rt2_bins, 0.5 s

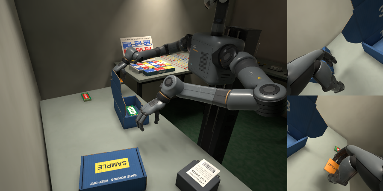R 559 -326 139, 1 -1 -100, 99 14 0, 40, tips 17 18 123, 26 74 124, 6 74 124, -15 74 121. L 484 235 140, -1 0 -100, -99 -13 1, 66, tips 17 -6 124, 27 -88 125, 6 -88 125, -16 -88 121. Base. Camera 679 889 644, -22 -86 -46, -97 23 3

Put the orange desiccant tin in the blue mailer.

0 128 128 128 128 128 128 188 128 128 128 128 128 128 128 128 128 128 128 128 128 128 128 128 128 128 81 128 128 128 128 128 128 128 128 128 128 128 128 109 128 128
